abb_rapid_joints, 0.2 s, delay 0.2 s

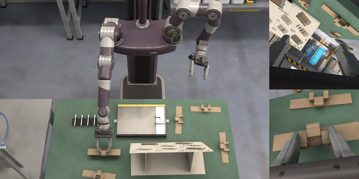R joints 4 59 41 29 -93 -3 -89, 751 -225 58, 77 -1 -63, -1 -100 0, 57. L joints 78 17 53 121 -83 -69 16, 305 342 141, 92 -15 -37, -3 90 -43, 94. Torso joints 751. Base. Camera 1378 -12 1775, -51 -2 -86, -1 100 -2
T_ROB_R: MoveAbsJ [3.9,58.7,41.4,29.0,-92.5,-2.7,-89.5], vmax, fine, tool0;
T_ROB_R: g_MoveTo 56.8;
T_ROB_L: MoveAbsJ [78.4,17.0,53.1,120.7,-83.4,-69.0,15.9], vmax, fine, tool0;
T_ROB_L: g_MoveTo 94.0;
Set_torso [751.3];
Set_base [0.0,0.0,0.0];

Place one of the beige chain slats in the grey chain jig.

T_ROB_R: MoveAbsJ [4.4,36.7,66.6,26.8,-93.0,-14.6,-98.7], vmax, fine, tool0;
T_ROB_R: g_MoveTo 45.0;
T_ROB_L: MoveAbsJ [78.2,17.0,53.1,120.8,-83.3,-69.0,15.9], vmax, fine, tool0;
Set_base [0.1,-0.1,0.0];
